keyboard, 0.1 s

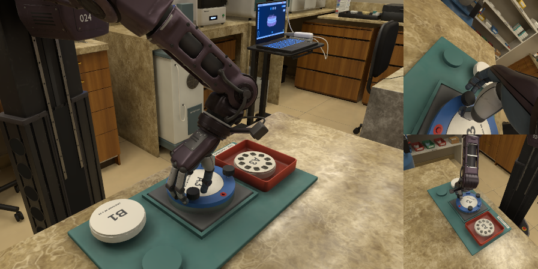R -15 362 480, 0 100 1, -84 1 -54, 32, tips 11 17 104, 20 61 105, 5 62 105, -8 35 51, -19 34 46. Base. Camera 427, 0 45 89, 100 0 0

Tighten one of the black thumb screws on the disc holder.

> q8
